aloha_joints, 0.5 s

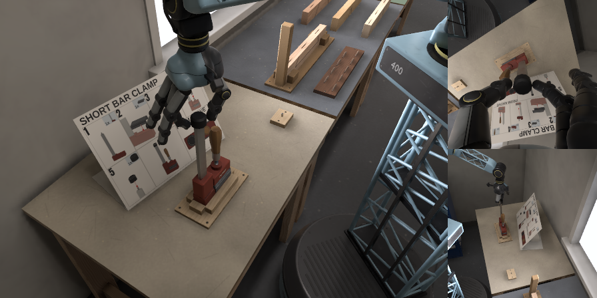R joints -37 64 -75 119 -107 -66 96, 600 -154 334, 1 1 -100, 99 16 1, 40, tips 0 -33 176, 30 98 174, 0 31 178, -30 104 173. Torso joints 740. Camera 733 445 837, -22 -67 -71, -95 31 0
[-0.654, 1.120, -1.317, 2.082, -1.859, -1.156, 1.668, 0.26, 0.000, -0.033, 0.176, 0.030, 0.098, 0.174, 0.000, 0.031, 0.178, -0.030, 0.104, 0.173, 0.740]

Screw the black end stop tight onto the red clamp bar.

[-0.624, 1.032, -1.239, 2.076, -1.937, -1.062, 0.860, 0.30, 0.000, -0.036, 0.176, 0.030, 0.124, 0.158, 0.000, 0.033, 0.178, -0.030, 0.124, 0.158, 0.741]
